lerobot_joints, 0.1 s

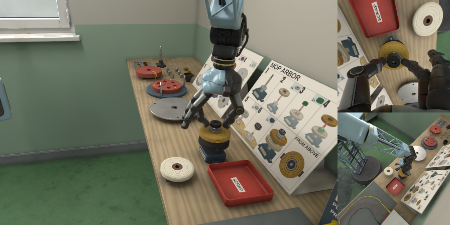R joints 50 58 48 103 -58 48 -108, 697 -181 987, -1 0 -100, -72 69 1, 39, tips 0 -32 176, 30 97 176, 0 30 178, -30 98 175. Torso joints 680. Base. Camera 137 -635 1372, 56 69 -45, 78 -62 2
{"j1.pos": 49.9, "j2.pos": 58.3, "j3.pos": 47.9, "j4.pos": 102.9, "j5.pos": -58.3, "j6.pos": 47.9, "j7.pos": -108.2, "grip.pos": 25, "thumb_x.pos": 0.0, "thumb_y.pos": -32.1, "thumb_z.pos": 176.1, "index_x.pos": 30.3, "index_y.pos": 96.6, "index_z.pos": 175.6, "middle_x.pos": 0.0, "middle_y.pos": 29.9, "middle_z.pos": 178.1, "ring_x.pos": -30.3, "ring_y.pos": 97.6, "ring_z.pos": 175.3, "t1.pos": 680.1, "forward.pos": 0.0, "left.pos": 0.0, "turn_left.pos": 0.0}

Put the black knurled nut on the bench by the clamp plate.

{"j1.pos": 44.5, "j2.pos": 53.7, "j3.pos": 39.5, "j4.pos": 103.1, "j5.pos": -49.9, "j6.pos": 42.4, "j7.pos": -89.8, "grip.pos": 32, "thumb_x.pos": 0.0, "thumb_y.pos": -36.7, "thumb_z.pos": 176.1, "index_x.pos": 30.3, "index_y.pos": 116.6, "index_z.pos": 163.6, "middle_x.pos": 0.0, "middle_y.pos": 35.0, "middle_z.pos": 178.1, "ring_x.pos": -30.3, "ring_y.pos": 115.6, "ring_z.pos": 164.3, "t1.pos": 678.7, "forward.pos": 0.1, "left.pos": 0.0, "turn_left.pos": 0.0}
